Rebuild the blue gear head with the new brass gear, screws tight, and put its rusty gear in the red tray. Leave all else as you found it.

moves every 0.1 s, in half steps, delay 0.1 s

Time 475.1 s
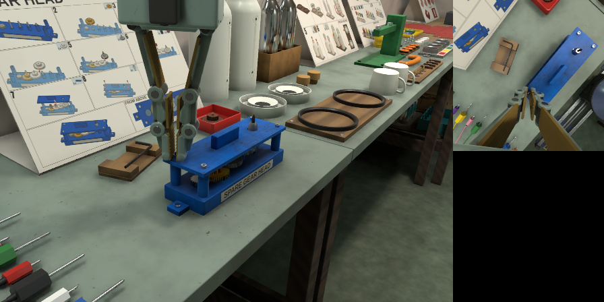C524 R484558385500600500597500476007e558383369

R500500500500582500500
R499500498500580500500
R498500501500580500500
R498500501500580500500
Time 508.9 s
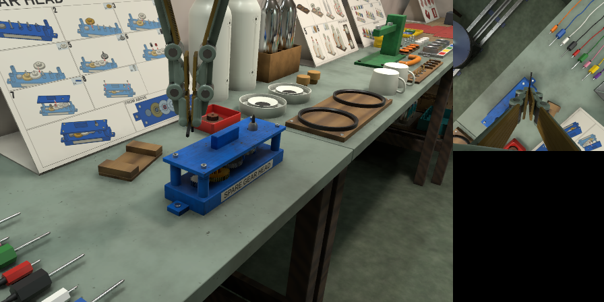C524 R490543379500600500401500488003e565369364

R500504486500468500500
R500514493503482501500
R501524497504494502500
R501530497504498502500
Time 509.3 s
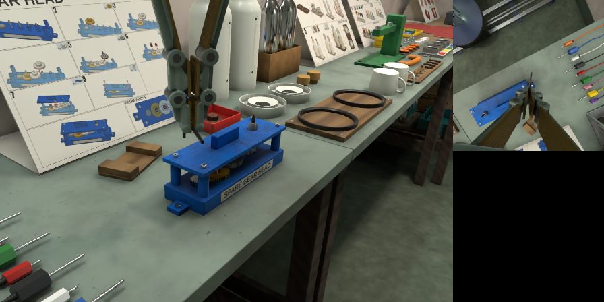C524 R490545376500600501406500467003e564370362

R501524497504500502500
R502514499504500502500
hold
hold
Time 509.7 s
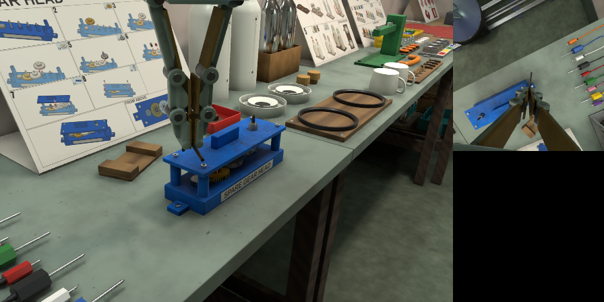C524 R490550376499600503406500466003e563372361

hold
hold
R494500502496500498500
R486500505
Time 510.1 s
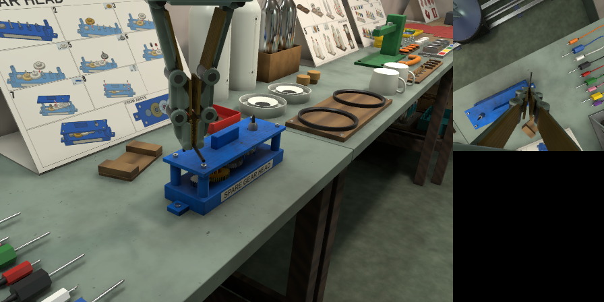C524 R490549376499600503406500466003e563372361

R486500505496500498500
R488500504
R492502503
R496504501
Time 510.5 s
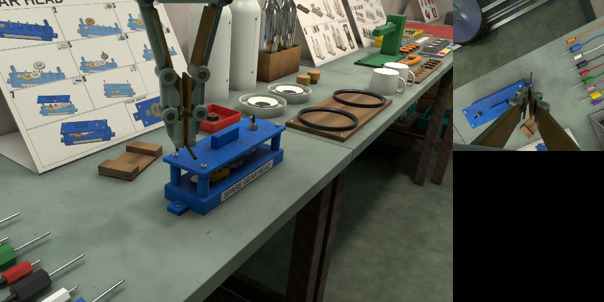C524 R487550377500600501406500466003e561374362

hold
R500500500
hold
hold
R500502500
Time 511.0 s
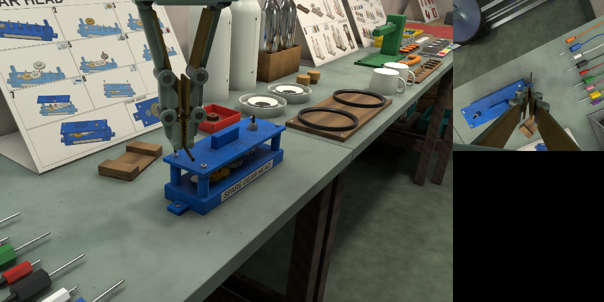C524 R487550377500600501406500466003e561375362

R500506500
R500506500
R500504500
R499504498500508500500
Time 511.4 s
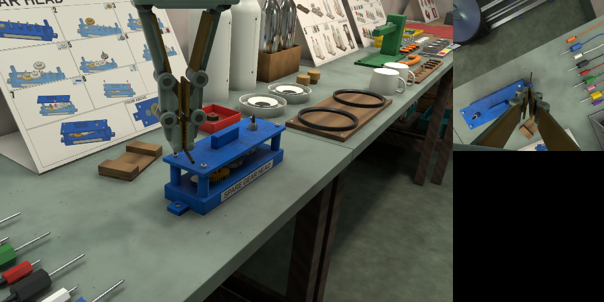C524 R487551377500600501406500466003e561375362

R495504496500516500500
R495504496500520500500
R496504498497522499500
R496504501497522499500
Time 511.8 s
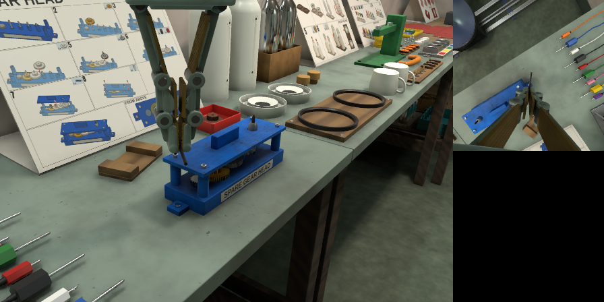C524 R486551376500600502402500479003e561376362

R494504502498524501500
R492506503500524500500
R492506503500524500500
R489506502500524500500
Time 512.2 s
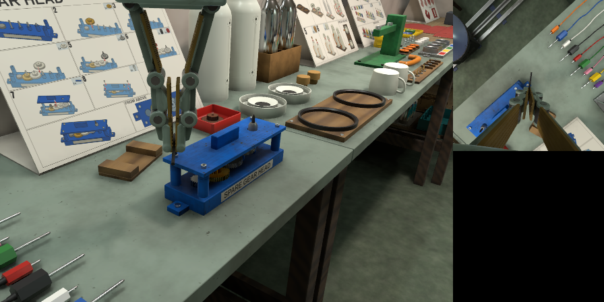C524 R484551376500600501400500497003e560377362

R489504502500524500500
R489504502500522500500
R491504501501522502500
R491504501501526502500
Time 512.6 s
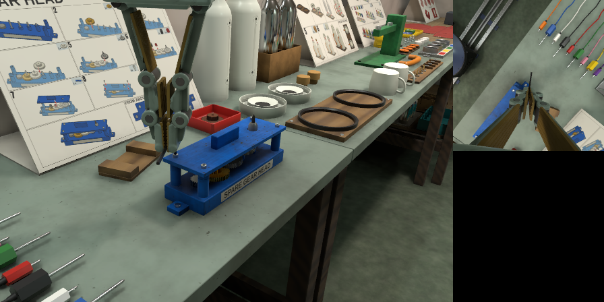C524 R482551376501600501401501514003e559379362

R491502501501530502500
R489500502498534501500
R491500504498536501500
R492502506501538502500
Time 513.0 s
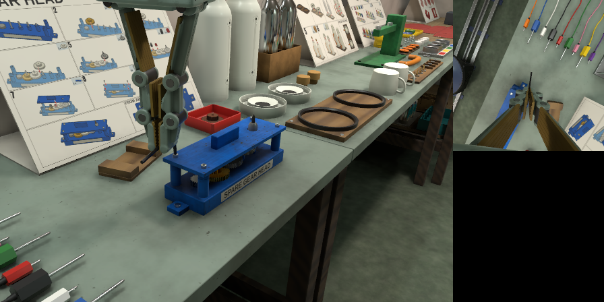C524 R480551377501600500408501538003e559380363

R490502507503538501500
R490502507501538502500
R490502510498540501500
R490502510499540503500
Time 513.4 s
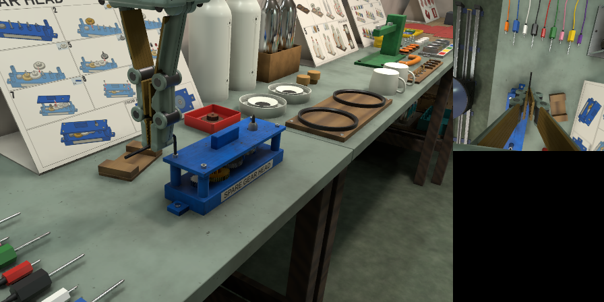C524 R479551378501600500422501563003e558382364

R490502510501540502500
R492502510501538502500
R492502510501538502500
R494502512501540502500
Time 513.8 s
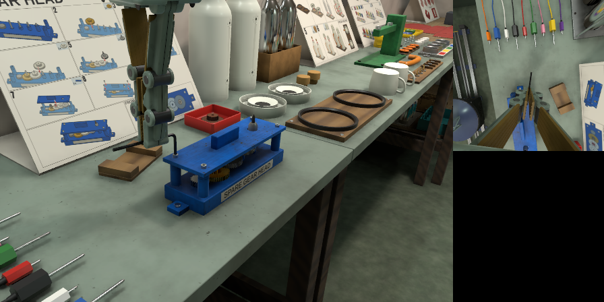C524 R477551380501600499444501583003e558383365

R494502512503540501500
R495502513503540501500
R495502513503540501500
R495502513501540502500
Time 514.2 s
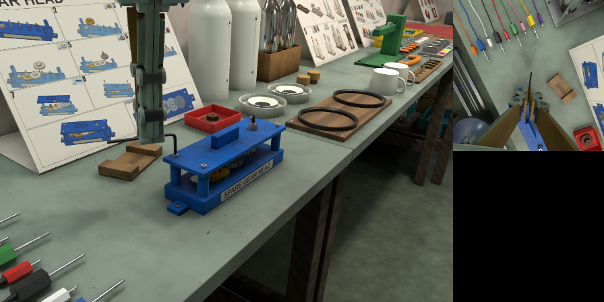C524 R476551382501600499470501595003e558384367

R497502514501540502500
R497502514503540501500
R499502516503540501500
R500502514503540501500
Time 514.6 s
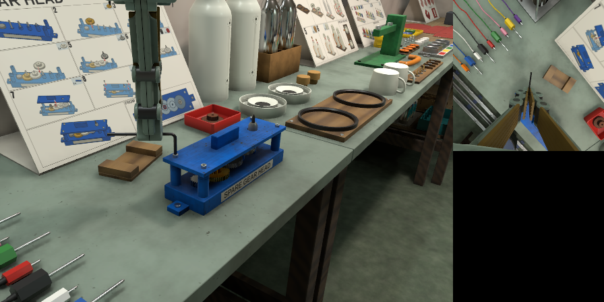C524 R476551385500600499499501600003e558384368

R500502514503540501500
R501502516502542499500
R503502515502542499500
R503502515502542499500
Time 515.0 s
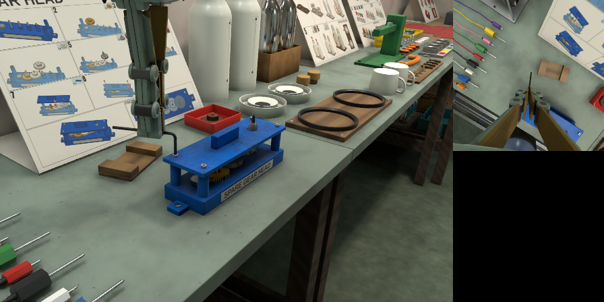C524 R476551387500600499527501596003e558384370

R505502514502542499500
R506502515502542499500
R507502514502542499500
R507502514502542499500
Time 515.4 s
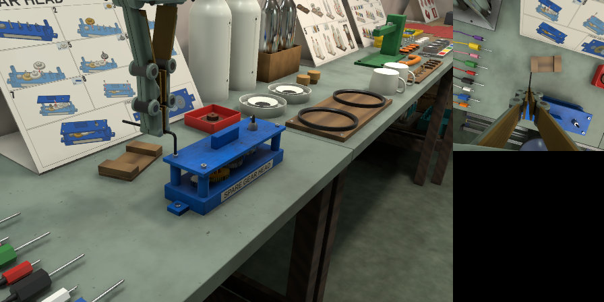C524 R477551390499600499554501584003e559383371

R508502512502540499500
R506502508503526498500
hold
hold
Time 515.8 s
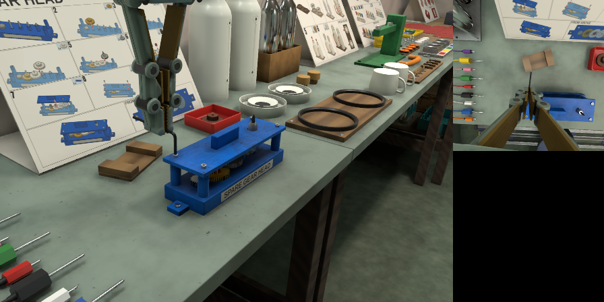C524 R478551391500600500567500574003e559383371

R499502503500492500500
R497500499500482500500
R496500498500480500500
R496498498501482502500
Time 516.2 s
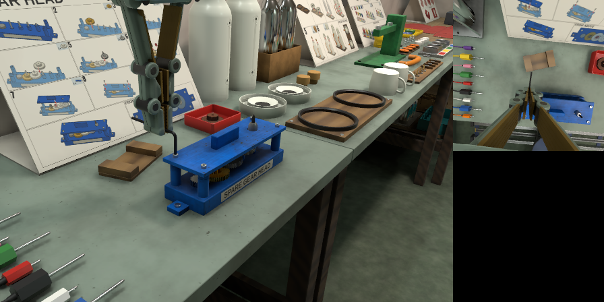C524 R477551391501600499560500580003e559384372

R497496499501488502500
R497496499501492502500
R497494499500494500500
R497492499500494500500
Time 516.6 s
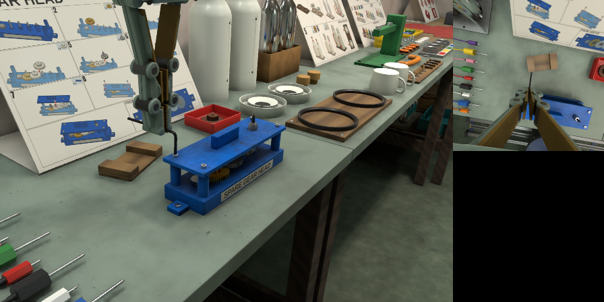C524 R477551390500600500555500584003e559383371

hold
hold
hold
hold
R501490497500492500500
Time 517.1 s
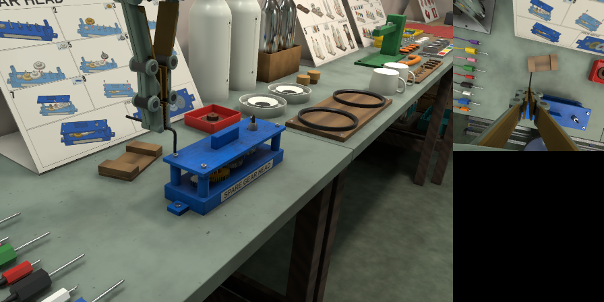C524 R477550390500600500554500584003e559383371

R501484494500484500500
R503486486500464500500
R505496479502444499500
R506502474502430499500
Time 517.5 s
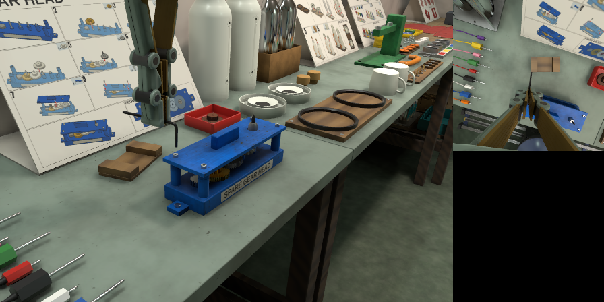C524 R477548388500600500536500593003e560380369

R510500472500422500500
R514500471499418498500
R518500470499418498500
R521500471499420498500
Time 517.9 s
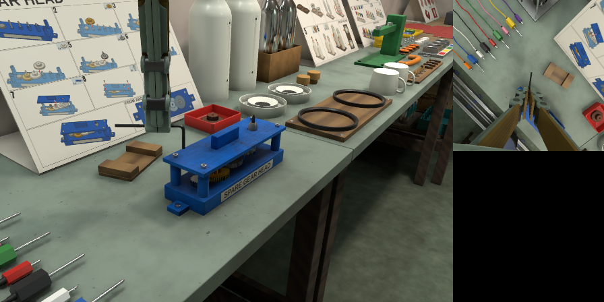C524 R480548382500600500477500597003e560378365

R523500474499420498500
R529500475499418498500
R530500477499418498500
R532500480499420498500
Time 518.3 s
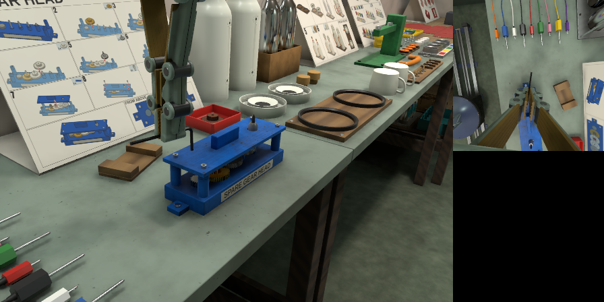C524 R485548376500600500425500566003e562374362

R535498483499420498500
R535498488499418498500
R536500492499420498500
R533502495499428498500
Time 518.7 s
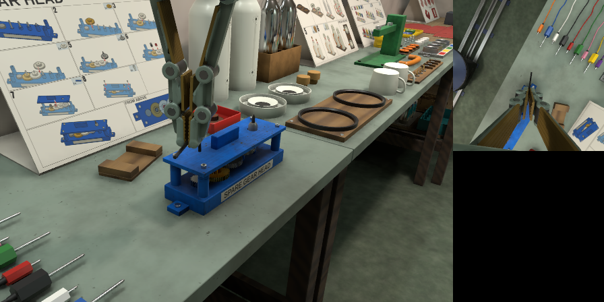C524 R492548373500600500401500511003e564369361

R529500497499438498500
R522498497500452500500
R516504499502468499500
R509508499504484499500
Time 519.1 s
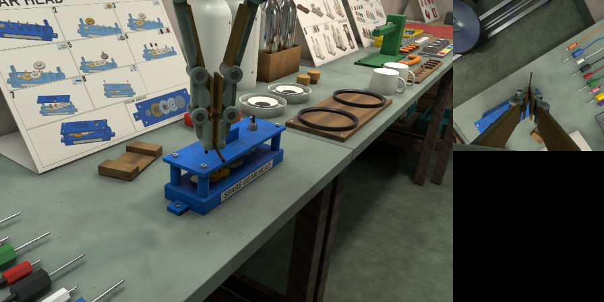C524 R498548372499600500405499469003e566367360

R505512497507494500500
R502508496
hold
R498500501
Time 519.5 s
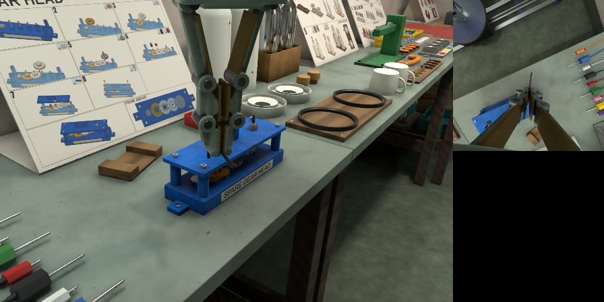C524 R499550371499600504407501464003e565367358

hold
hold
R500500500501500502500
hold
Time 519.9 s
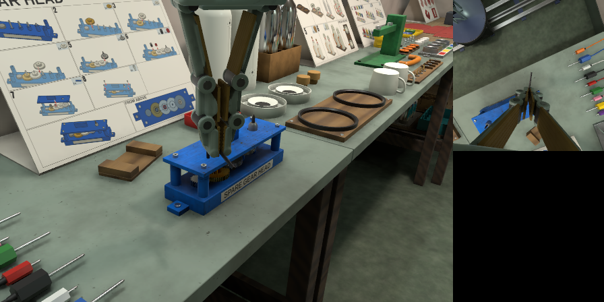C524 R499550372499600504407501464003e565367358

hold
R498498497497498499500
R494498492493498497500
R492500488
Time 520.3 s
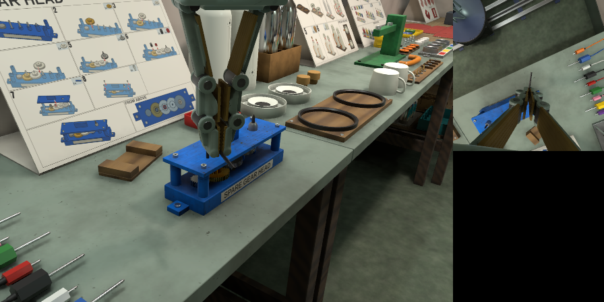C524 R499550371499600503407500463003e565367359

R495502489
R499502491
R499502496
R499502498
